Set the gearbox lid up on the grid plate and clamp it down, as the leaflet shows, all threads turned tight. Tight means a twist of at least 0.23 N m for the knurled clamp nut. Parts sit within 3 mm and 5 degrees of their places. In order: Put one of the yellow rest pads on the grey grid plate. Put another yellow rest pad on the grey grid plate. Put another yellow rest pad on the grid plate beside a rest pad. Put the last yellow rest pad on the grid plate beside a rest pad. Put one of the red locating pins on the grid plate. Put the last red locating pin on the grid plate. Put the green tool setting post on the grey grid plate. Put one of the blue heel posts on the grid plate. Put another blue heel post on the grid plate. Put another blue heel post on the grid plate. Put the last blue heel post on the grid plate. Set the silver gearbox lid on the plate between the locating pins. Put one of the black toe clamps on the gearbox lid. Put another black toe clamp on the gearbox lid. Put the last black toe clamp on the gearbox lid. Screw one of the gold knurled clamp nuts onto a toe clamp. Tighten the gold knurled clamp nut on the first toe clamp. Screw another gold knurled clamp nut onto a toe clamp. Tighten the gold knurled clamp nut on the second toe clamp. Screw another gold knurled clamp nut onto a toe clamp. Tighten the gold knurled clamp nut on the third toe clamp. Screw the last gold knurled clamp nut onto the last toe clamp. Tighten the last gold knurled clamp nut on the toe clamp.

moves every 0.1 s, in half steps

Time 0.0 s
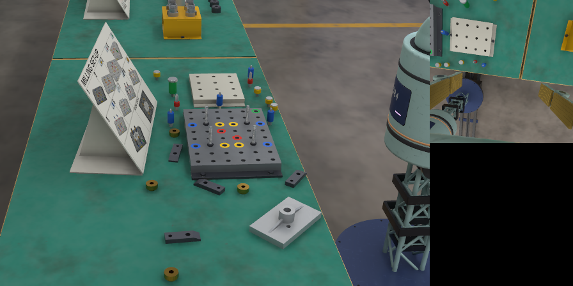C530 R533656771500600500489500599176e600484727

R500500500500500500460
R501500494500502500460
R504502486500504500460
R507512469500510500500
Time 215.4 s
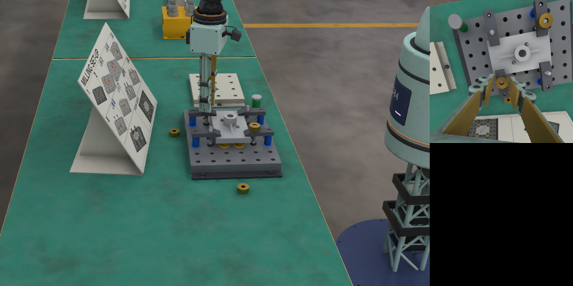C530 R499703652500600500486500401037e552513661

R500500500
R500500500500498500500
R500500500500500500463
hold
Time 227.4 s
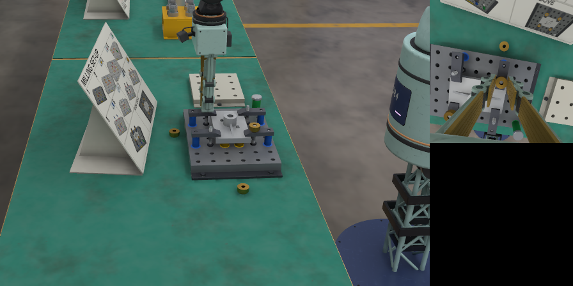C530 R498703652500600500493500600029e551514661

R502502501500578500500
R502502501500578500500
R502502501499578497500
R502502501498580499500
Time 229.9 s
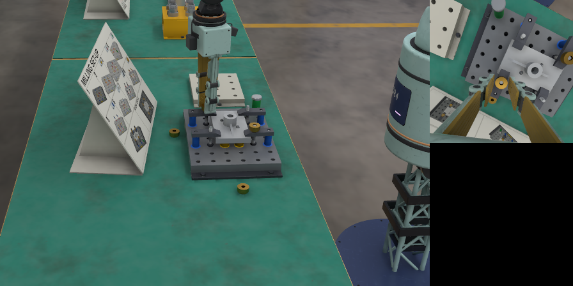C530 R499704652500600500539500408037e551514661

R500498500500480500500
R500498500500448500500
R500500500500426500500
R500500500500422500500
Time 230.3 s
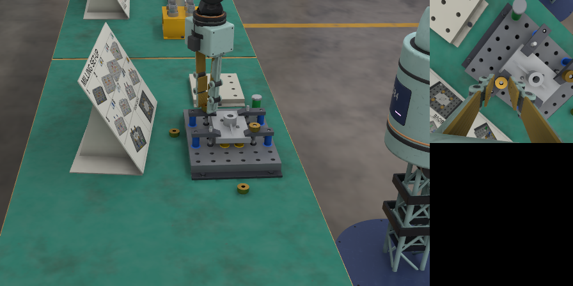C530 R499704652500600500568500426037e551514661

R500500500500422500500
R500500500500420500500
R500500500500422500500
R500500500500422500500
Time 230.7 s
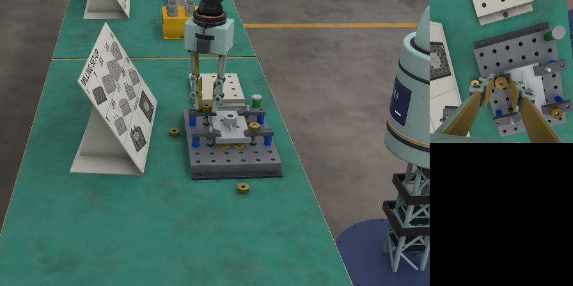C530 R499704652500600500598500479037e551514661

R500500500500422500500
R500500500500422500500
R500500500500422500500
R500500500500422500500
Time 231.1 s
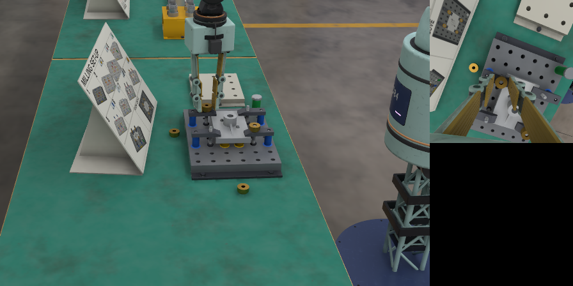C530 R499704652500600500592500539037e551514661

R500500500500422500500
R500500500500420500500
R500500500500420500500
R500500500500422500500
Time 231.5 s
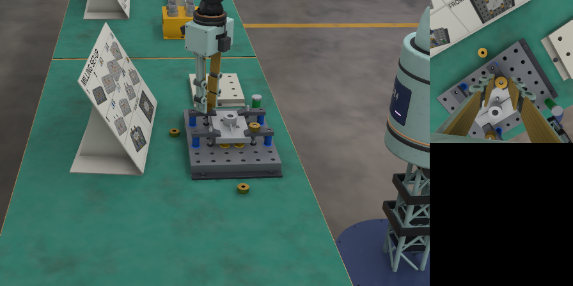C530 R499704652500600500552500585037e551514661

R500500500500422500500
R500500500500422500500
R500500500500422500500
R500500500500422500500
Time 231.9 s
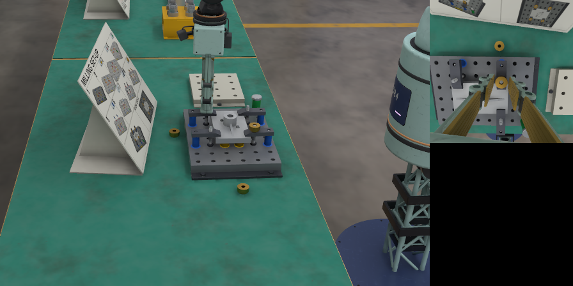C530 R499704652500600500494500600037e551514661

R500500500500422500500
R500500500500422500500
R499500502500420500500
R499500502502422501500
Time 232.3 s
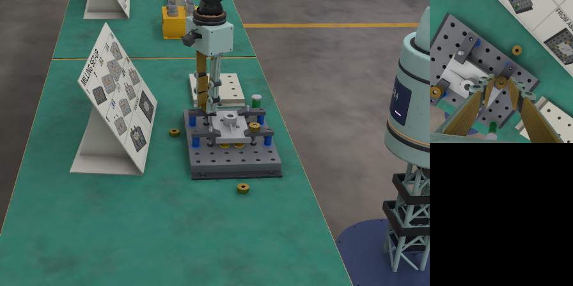C530 R499704652500600499437501578037e551514661

R500500500502422501500
R501500498500422500500
R500500500500422500500
R500500500500422500500
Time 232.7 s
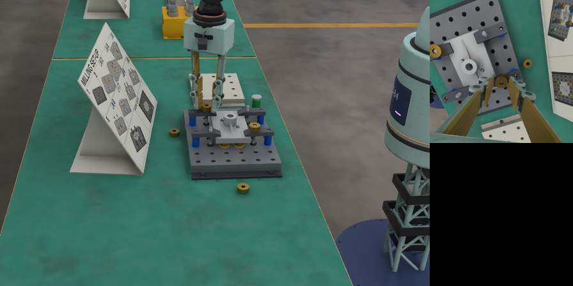C530 R499704652500600500404500528037e551514661

R500500500500422500500
R500500500500422500500
R500500500500422500500
R500500500500420500500
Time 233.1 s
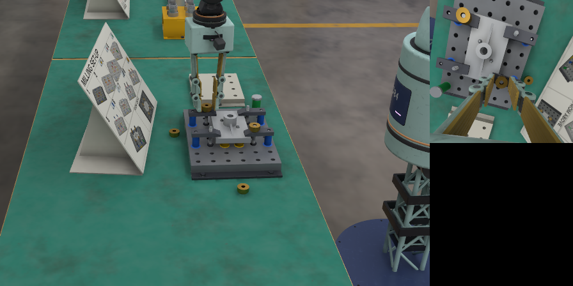C530 R499704652500600500405500467037e551514661

R500500500500422500500
R500500500500422500500
R500500500500422500500
R500500500500422500500
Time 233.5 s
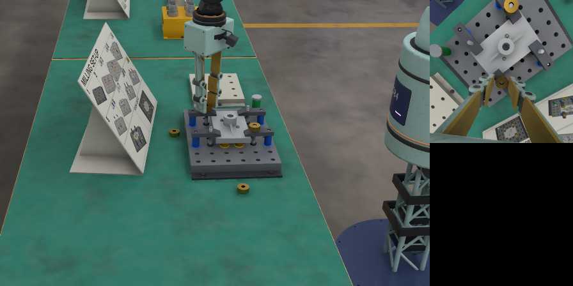C530 R499704652500600500442500419037e551514661

R500500500500422500500
R500500500500422500500
R500500500500446500500
R500500500500480500500
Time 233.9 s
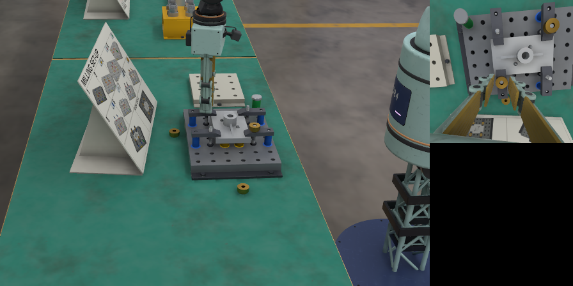C530 R499704652500600500492500400037e551514661

hold
R500500500500500500463
hold
hold
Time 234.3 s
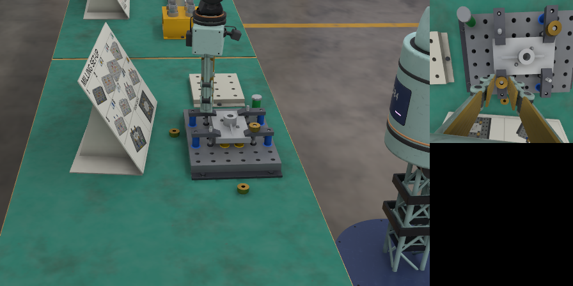C530 R499704652500600500494500400033e551514661

hold
hold
hold
R500500500500502500500
R500500500500526500500
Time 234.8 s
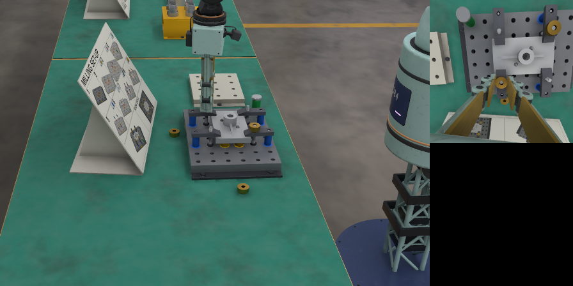C530 R499704652500600500490500400028e551514661

R500500500500558500500
R500500500500574500500
R500500500500578500500
R500500500500578500500
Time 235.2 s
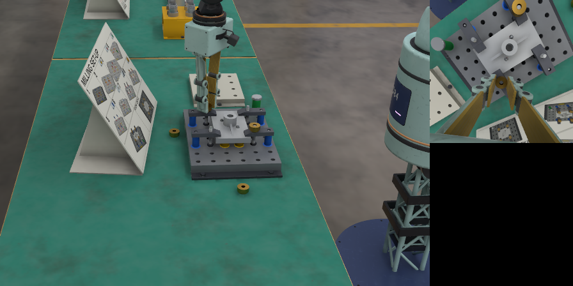C530 R499704652500600500438500422028e551514661

R499502502500578500500
R499502502500578500500
R500502500500578500500
R502502501500578500500
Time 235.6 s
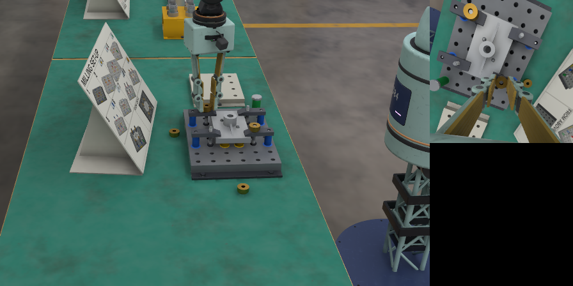C530 R499704652500600500404500471028e551514661

R502502501500578500500
R502502501500580500500
R502502501500580500500
R502502501500578500500
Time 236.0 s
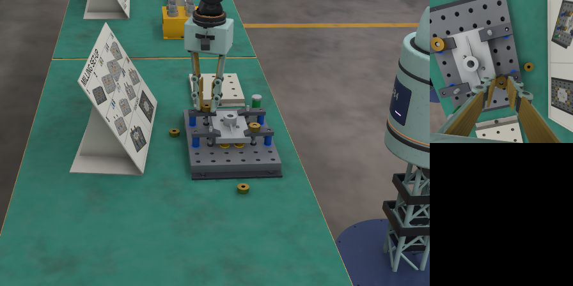C530 R498704652500600500405500532028e551514661

R502502501500578500500
R502502501500578500500
R502502501500578500500
R502502501500580500500
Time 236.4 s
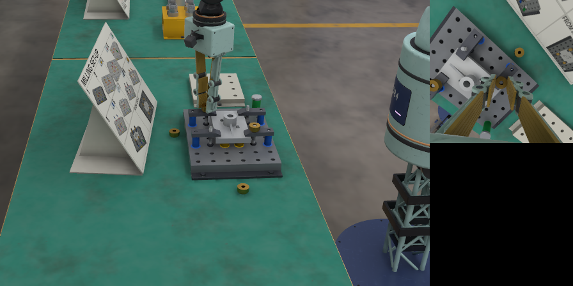C530 R498704652500600500441500581028e551514661

R502502501500580500500
R502502501500578500500
R502502501500578500500
R502502501500578500500
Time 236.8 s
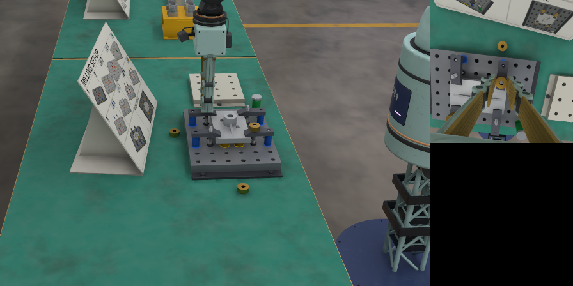C530 R498704652500600500499500600028e551514661

R502502501500578500500
R502502501500578500500
R502502501500578500500
R502502501498578499500
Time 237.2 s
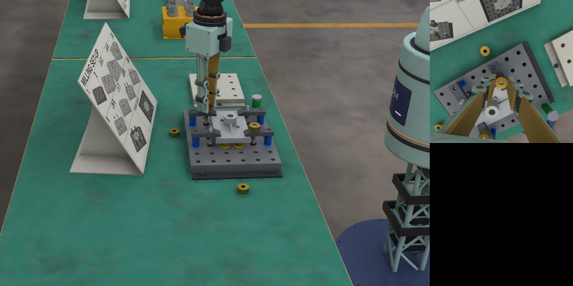C530 R498704652500600500556500583028e551514661

R502502501498578499500
R502502501500580500500
R502502501500580500500
R500502500500578500500
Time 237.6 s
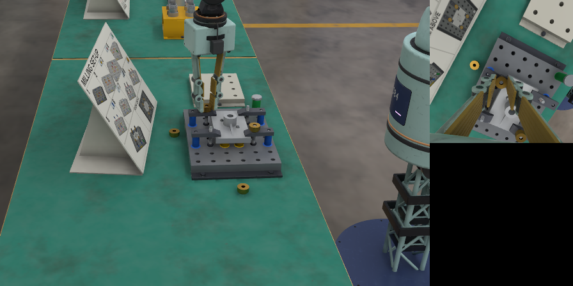C530 R498704652500600500594500534028e551514661

R500502500498578499500
R500502500500580500500
R500502500500578500500
R500502500500578500500
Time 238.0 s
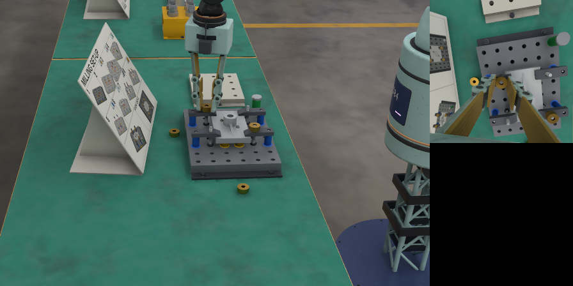C530 R499704652500600500597500474028e551514661

R500502500500578500500
R500502500500578500500
R500502500500578500500
R500502500500580500500
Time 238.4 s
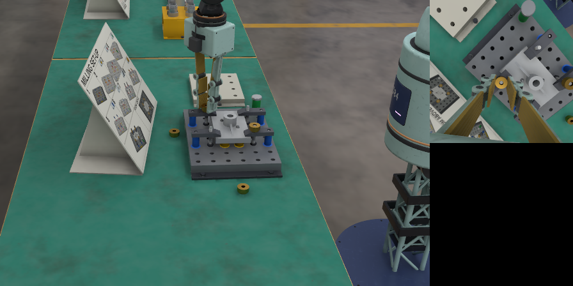C530 R499704652500600500564500423028e551514661

R500502500500576500500
R500500500500548500500
R500500500500516500500
hold
